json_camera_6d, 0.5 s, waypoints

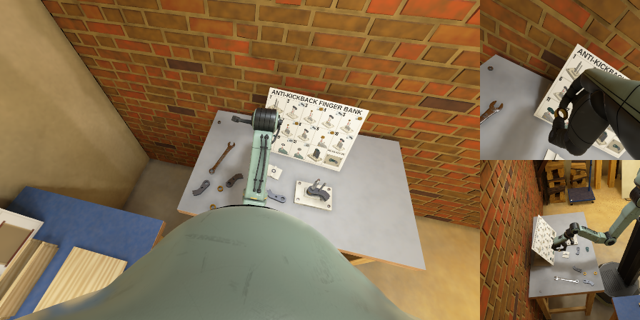R 87 -108 861, -8 48 87, 39 -79 47, 9, tips 22 36 128, 24 74 130, 8 54 76, -13 52 68. Base. Camera 1709, 0 -53 -85
{"arm": {"position": [0.087, -0.108, 0.861], "rotation": [-0.916, -0.381, 0.128, 0.393, -0.788, 0.474], "gripper": 0.009, "thumb": [0.022, 0.036, 0.128], "index": [0.024, 0.074, 0.130], "middle": [0.008, 0.054, 0.076], "ring": [-0.013, 0.052, 0.068]}, "base": [0.000, 0.000, 0.000]}

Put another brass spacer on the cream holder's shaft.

{"arm": {"position": [0.086, -0.109, 0.861], "rotation": [-0.913, -0.388, 0.128, 0.400, -0.786, 0.472], "gripper": 0.000, "thumb": [0.023, 0.043, 0.125], "index": [0.025, 0.068, 0.127], "middle": [0.008, 0.054, 0.076], "ring": [-0.013, 0.052, 0.068]}, "base": [-0.120, 0.000, 0.000]}
